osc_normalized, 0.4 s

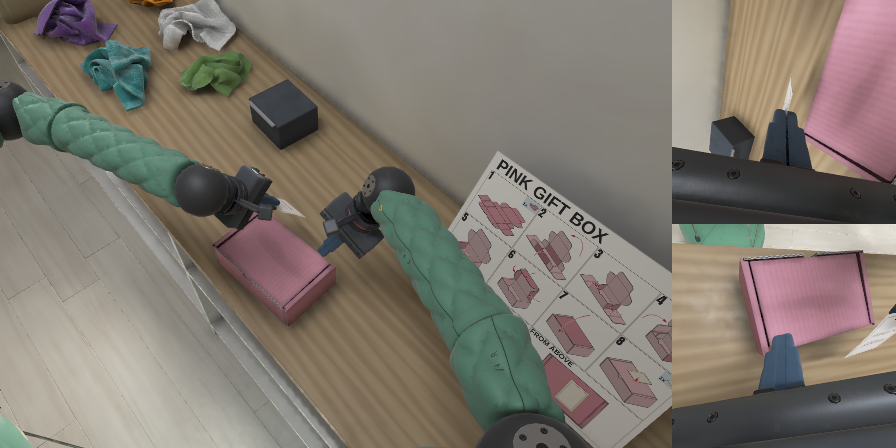R 736 -131 152, -32 41 -85, 8 91 41, 0. L 740 12 178, 64 -7 -76, -76 8 -65, 0. Base. Camera 310 -502 1037, 45 36 -82, 63 -78 0

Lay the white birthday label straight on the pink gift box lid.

[0.000, -0.006, -0.001, 0.004, 0.000, 0.000, 1.00, -0.297, -0.318, -0.017, 0.001, -0.001, 0.030, 1.00, 0.000, 0.000, 0.000]
